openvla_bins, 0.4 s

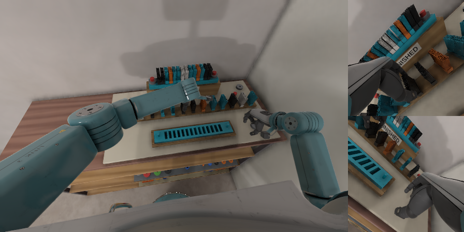R 340 48 607, 0 57 82, -15 -81 56, 32, tips 15 14 124, 15 79 125, 6 43 75. L 45 -60 662, 0 57 82, 15 81 -56, 30, tips 15 -15 124, 15 -77 125, 6 -44 73. Base. Camera 1370, 0 -57 -82

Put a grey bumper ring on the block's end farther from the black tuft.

128 129 130 128 128 128 84 128 128 128 128 128 128 128 128 128 128 125 124 128 128 128 36 129 118 126 129 138 126 128 128 124 128 128 128
